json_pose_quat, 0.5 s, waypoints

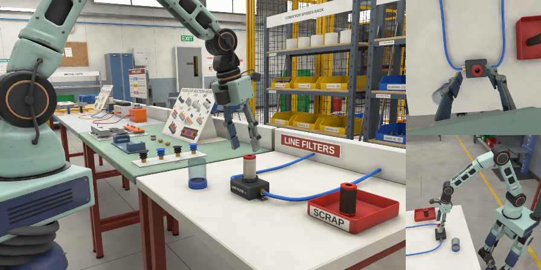R 506 -236 148, 22 -12 -97, -24 -97 6, 66. Base. Camera -289 -665 339, 80 58 -18, 58 -81 -3
{"arm": {"position": [0.506, -0.236, 0.148], "rotation": [0.046, 0.986, -0.115, 0.116], "gripper": 0.066}, "base": [0.000, 0.000, 0.000]}

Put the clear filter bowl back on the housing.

{"arm": {"position": [0.489, -0.134, 0.150], "rotation": [0.032, 0.984, 0.173, 0.036], "gripper": 0.085}}
